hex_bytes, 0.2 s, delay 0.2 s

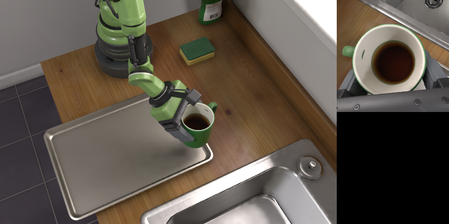R 60 735 417, 66 70 -28, -38 0 -92, 78. Camera 856, 0 85 52, 100 0 0

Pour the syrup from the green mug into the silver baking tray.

7938327967A27F985C459
